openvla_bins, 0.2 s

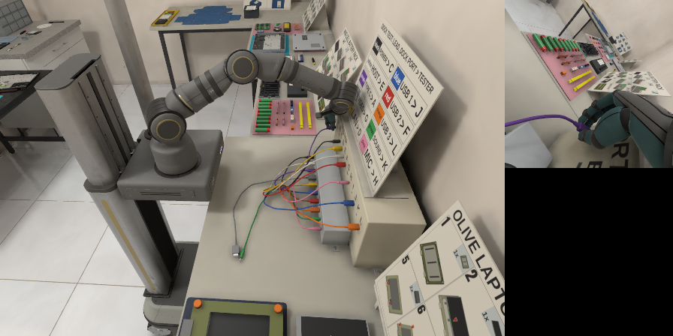R 283 -150 1097, 16 72 68, -6 -68 73, 7, tips 8 30 104, 20 47 104, 6 51 106. Base. Camera 776, -5 -74 -67

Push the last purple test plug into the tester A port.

122 128 128 128 137 136 0 128 124 131 128 129 129 128 130 129 128 128 128
